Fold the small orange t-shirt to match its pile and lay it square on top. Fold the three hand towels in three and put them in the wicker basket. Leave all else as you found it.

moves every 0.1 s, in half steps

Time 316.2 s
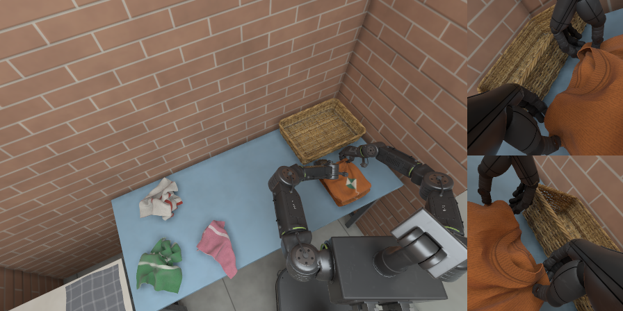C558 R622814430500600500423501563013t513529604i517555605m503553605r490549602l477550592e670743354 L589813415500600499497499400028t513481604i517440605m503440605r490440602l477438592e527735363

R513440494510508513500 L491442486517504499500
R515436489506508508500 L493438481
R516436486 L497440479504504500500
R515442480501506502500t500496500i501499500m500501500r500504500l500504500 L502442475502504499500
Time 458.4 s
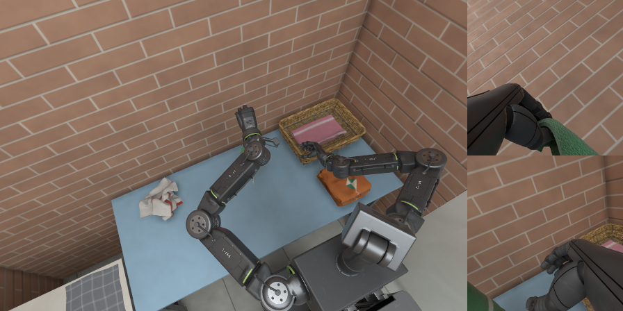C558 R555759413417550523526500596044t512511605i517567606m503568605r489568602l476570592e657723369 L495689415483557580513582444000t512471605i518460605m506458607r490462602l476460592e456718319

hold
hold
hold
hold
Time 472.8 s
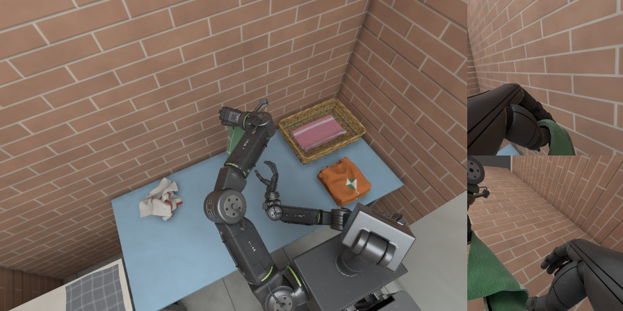C558 R509757392436473571573450547044t513511605i517567606m503568605r489568602l476570592e593791342 L477691417476569568593537495000t510471605i518461604m506458607r490462602l476460592e478675317

hold
hold
hold
hold
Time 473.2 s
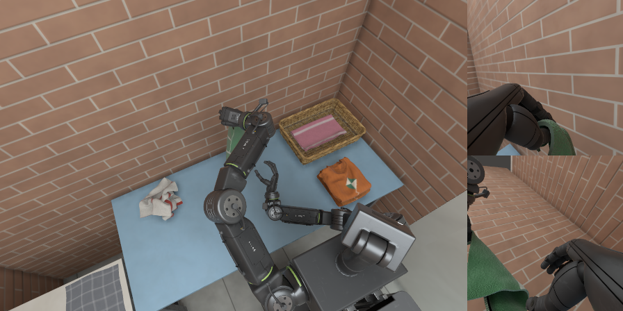C558 R509757392436473571573450547044t513511605i517567606m503568605r489568602l476570592e593791342 L477691417476569568593537495000t510471605i518461604m506458607r490462602l476460592e478675317

hold
hold
hold
hold
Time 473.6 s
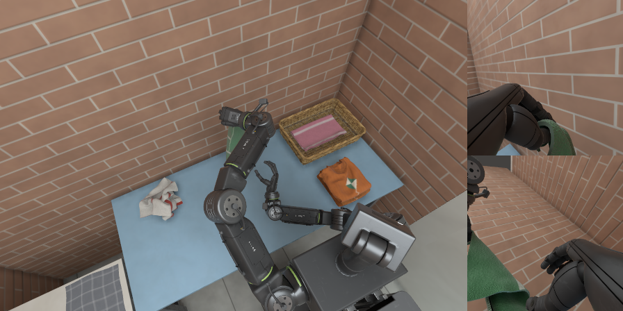C558 R509757392436473571573450547044t513511605i517567606m503568605r489568602l476570592e593791342 L477691417476569568593537495000t510471605i518461604m506458607r490462602l476460592e478675317

hold
hold
hold
hold
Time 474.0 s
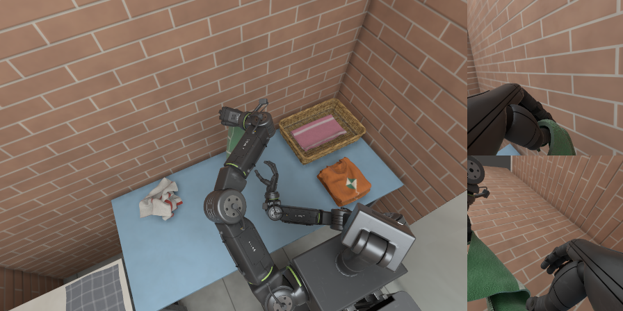C558 R509757392436473571573450547044t513511605i517567606m503568605r489568602l476570592e593791342 L477691417476569568593537495000t510471605i518461604m506458607r490462602l476460592e478675317

hold
hold
hold
hold
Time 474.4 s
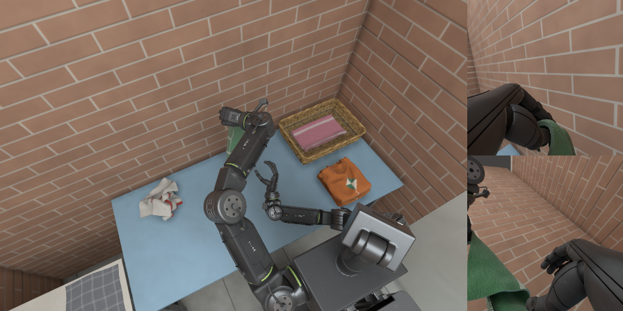C558 R509757392436473571573450547044t513511605i517567606m503568605r489568602l476570592e593791342 L477691417476569568593537495000t510471605i518461604m506458607r490462602l476460592e478675317

hold
hold
hold
R503498501505504497500t500499500i500501500m500501500r500501500l500501500 L505498497
R501494502510506493500t500497500i500503500m500503500r500503500l501503500e494500496 L511492499e516490501
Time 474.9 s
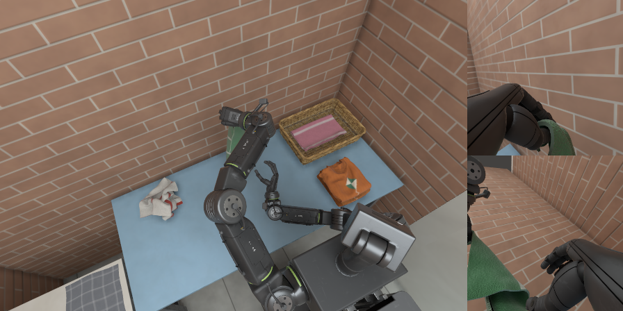C558 R509756392436472572573449545045t512511605i517568606m503568605r489569602l476570592e593791342 L477691417476569568593537495000t510471605i518461604m506458607r490462602l476460592e478675317

R500488504519510489500e491500495 L518486505501502502500e525484502
R501486506524512486500e490496502 L523482507e532482503
R501484506531516486500e490494507 L528480507502504504500e533486504
R500482509533516485500e488494508 L528480509e531488505
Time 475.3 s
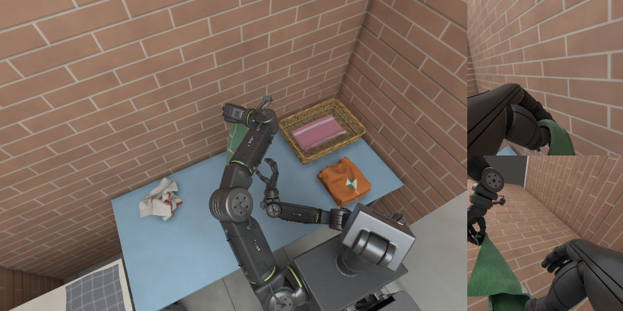C558 R509754394439467572571437531049t512508605i517570606m503571605r489571602l477573592e592790342 L480688419476568569592539493000t511471605i518461604m506458607r490462602l476460592e483672317

R500482509532516483500 L528478509504504503500e531488505
R500482509532516483500 L526480508e532490507
R500482509532516483500 L526478508503504501500e529494506
R499482507530514484500 L528478509501504502500e527498510
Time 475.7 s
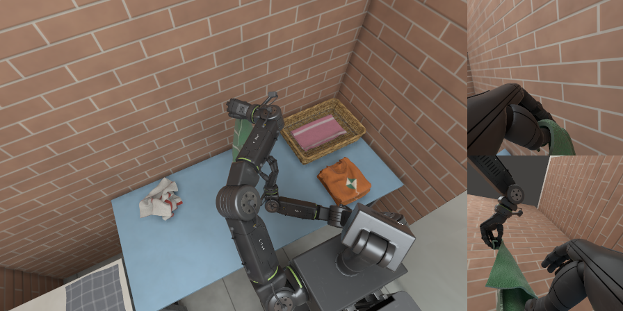C558 R508750395442459571566426512050t512508605i517570606m503571605r489571602l477573592e591789345 L485684421477567570592539492000t511471605i518461604m506458607r490462602l476460592e488670318

R500480509530514484500 L528478509501504502500e525500510
R500482509532516483500 L526480508502504504500
R500482509532516483500 L526480508
R499482507533516485500 L526480508504504503500
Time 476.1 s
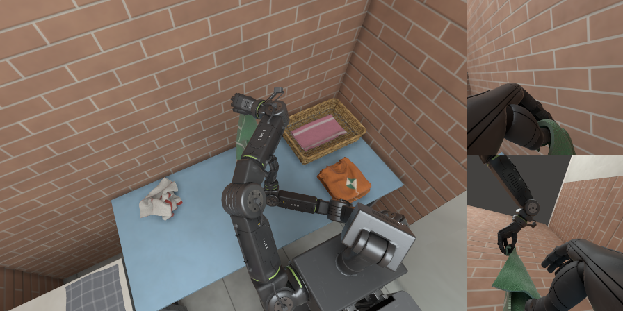C558 R508746397444452568559419492050t512508605i517570606m503571605r489571602l477573592e591786350 L489680423477567571591541490000t511471605i518461604m506458607r490462602l476460592e492670319

R499482507532516483500 L528480507
R502480508532516483500 L526478508503504501500
R500480509532516483500 L526478508e521512517
R500480509530514484500 L528480507502504504500e520514519
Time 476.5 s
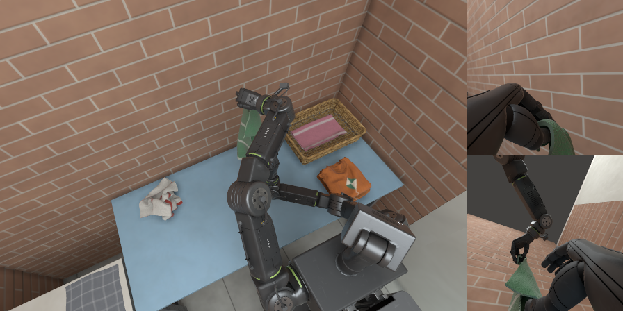C558 R508743399446446564549418471050t512508605i517570606m503571605r489571602l477573592e592782355 L494676425478566572590542489000t511471605i518461604m506458607r490462602l476460592e495670321

R500482509530514484500 L526480508e518516520
R500482509530514484500 L526480508504504503500e520514519
R502482508531514486500 L523482507e522512518
R502484508529514486500 L520482506e520514515
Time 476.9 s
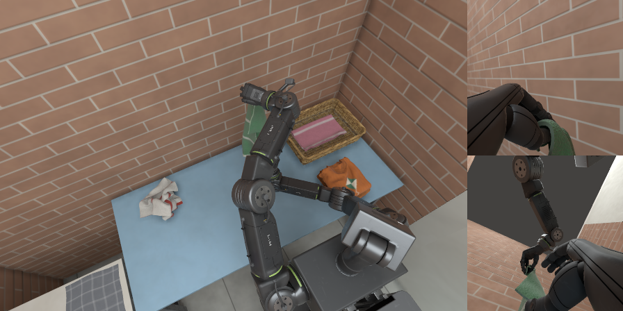C558 R508739401445440558538420453050t512508605i517570606m503571605r489571602l477573592e593778360 L498673427479565573589543488000t511471605i518461604m506458607r490462602l476460592e498673323

R500486504522510490500 L517486503501502502500e518514516
R499490503515508491500 L513490500501502502500e513512514
L508496498
R500498500505502497500
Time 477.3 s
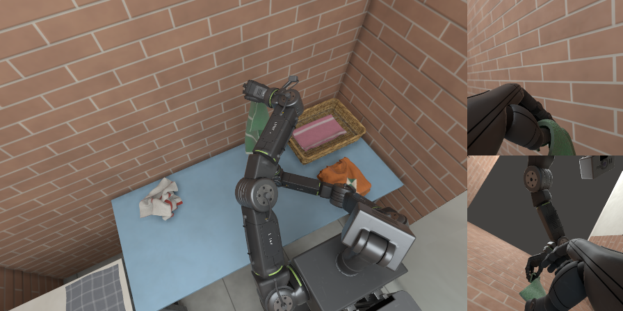C558 R508738401445438555532423445050t512508605i517570606m503571605r489571602l477573592e594776363 L500671428479565573589544487000t511471605i518461604m506458607r490462602l476460592e500674325

hold
hold
R500500496
hold
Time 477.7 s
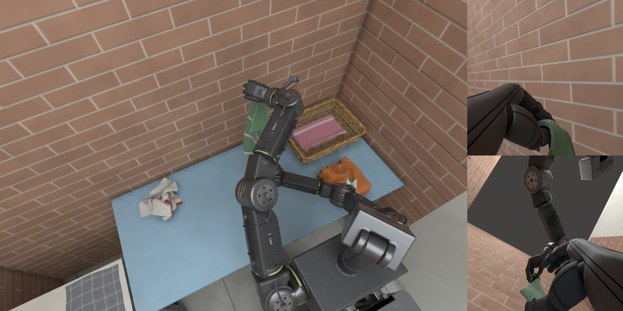C558 R508738401445437555532423444050t512508605i517570606m503571605r489571602l477573592e594775364 L500671428479565573589544487000t511471605i518461604m506458607r490462602l476460592e500674325

hold
hold
hold
hold
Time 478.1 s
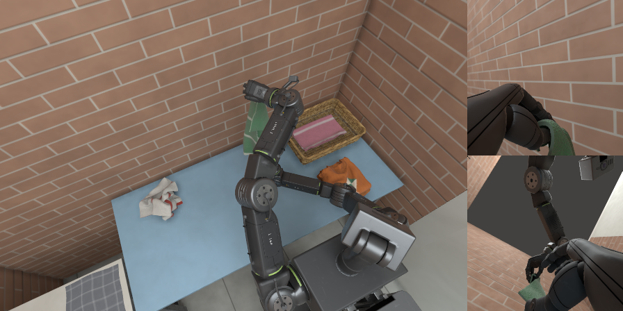C558 R508738401445437555532423444050t512508605i517570606m503571605r489571602l477573592e594776364 L500671428479565573589544487000t511471605i518461604m506458607r490462602l476460592e500674325

R498500496 L497500495
hold
hold
hold
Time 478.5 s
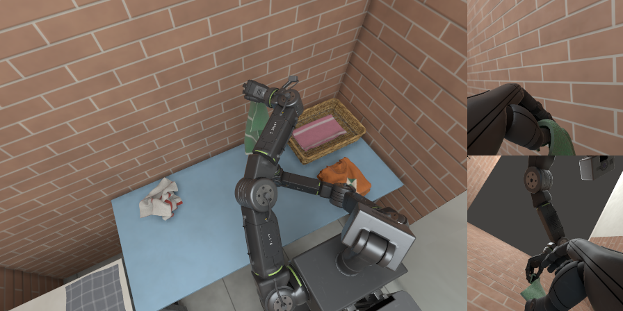C558 R508737401445437555532423444050t512508605i517570606m503571605r489571602l477573592e594776364 L500671428479565573589544487000t511471605i518461604m506458607r490462602l476460592e500674325

hold
hold
hold
hold
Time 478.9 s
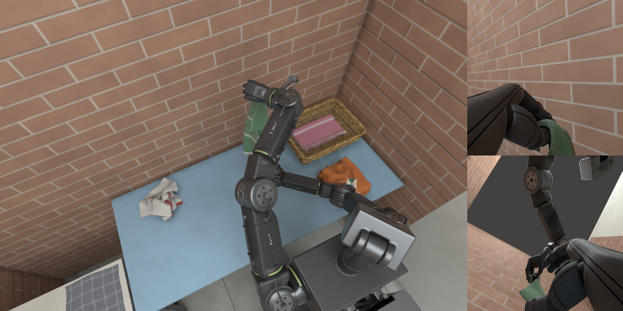C558 R508737401445437555532423444050t512508605i517570606m503571605r489571602l477573592e594776364 L500671428479565573589544487000t511471605i518461604m506458607r490462602l476460592e500674325

hold
hold
hold
hold
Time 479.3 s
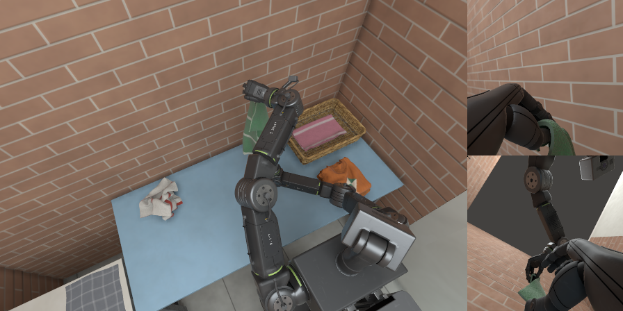C558 R508737401445437555532423444050t512508605i517570606m503571605r489571602l477573592e594776364 L500671428479565573589544487000t511471605i518461604m506458607r490462602l476460592e500674325

hold
hold
hold
hold
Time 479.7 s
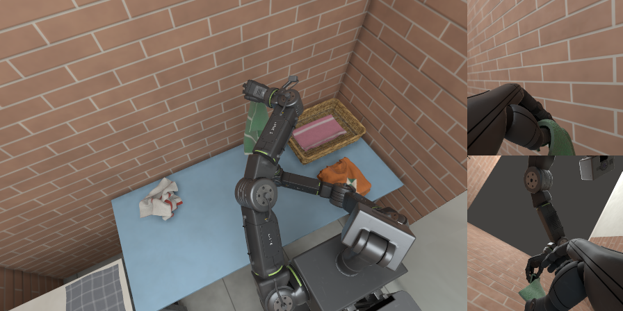C558 R508737401445437555532423444050t512508605i517570606m503571605r489571602l477573592e594776364 L500671428479565573589544487000t511471605i518461604m506458607r490462602l476460592e500674325

hold
hold
hold
hold
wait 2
